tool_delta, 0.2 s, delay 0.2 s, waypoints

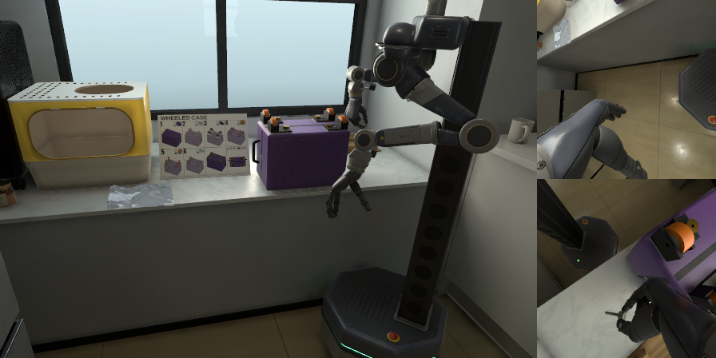R 457 461 1668, 61 73 31, -59 68 -43, 4, tips 15 32 124, 16 59 126, 6 44 67, -10 41 59, -22 41 54. L 284 580 1050, 25 86 -44, 80 -44 -41, 96, tips 15 12 123, 21 -106 124, 4 -106 125, -13 -107 122, -28 -104 102. Base. Camera 1392, 1 41 91, 100 -3 0

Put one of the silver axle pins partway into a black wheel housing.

R588478472528490454496t500502499i500498499m500500503r500500503l501499503 L500500500500500500500 B500500500
